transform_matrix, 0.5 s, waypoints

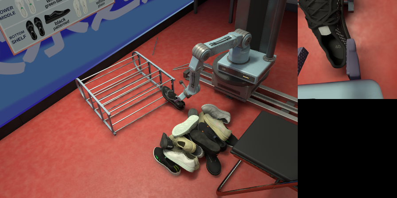R 445 -248 124, -11 -64 -76, -99 6 9, 72. Base. Camera 1730 758 1593, -50 -55 -67, -66 74 -10
matrix: 0.013 -0.994 -0.107 0.445 -0.767 0.058 -0.639 -0.248 0.641 0.090 -0.762 0.124; gripper: 0.072
base: 0.000 0.000 0.000

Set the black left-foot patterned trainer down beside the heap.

matrix: 0.018 -0.994 -0.110 0.441 -0.764 0.057 -0.643 -0.276 0.645 0.096 -0.758 0.090
